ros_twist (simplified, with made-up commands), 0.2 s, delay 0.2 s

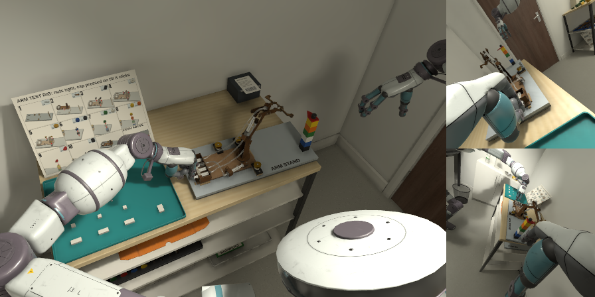R 805 -449 222, 0 1 -100, 9 100 1, 119, tips 21 -14 152, 30 130 154, 6 130 155. L 693 261 53, 6 -17 -98, -30 94 -18, 0, tips 30 -55 100, 25 -66 155, 9 -55 93. Base. Camera -36 240 1015, 66 -9 -75, -10 -99 4

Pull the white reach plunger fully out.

right_twist: {linear: {x: 0.000, y: 0.000, z: 0.000}, angular: {x: 0.00, y: 0.00, z: 0.00}}
right_gripper: {position: 0.119}
right_thumb: {thumb_x: 0.000, thumb_y: 0.000, thumb_z: 0.000}
right_index: {index_x: 0.000, index_y: 0.000, index_z: 0.000}
right_middle: {middle_x: 0.000, middle_y: 0.000, middle_z: 0.000}
left_twist: {linear: {x: 0.023, y: -0.012, z: 0.056}, angular: {x: 0.00, y: 0.00, z: 0.00}}
left_gripper: {position: 0.000}
left_thumb: {thumb_x: 0.000, thumb_y: 0.000, thumb_z: 0.000}
left_index: {index_x: 0.003, index_y: 0.012, index_z: -0.002}
left_middle: {middle_x: 0.000, middle_y: 0.000, middle_z: 0.000}
cmd_vel: {linear: {x: 0.000, y: 0.000}, angular: {z: 0.00}}
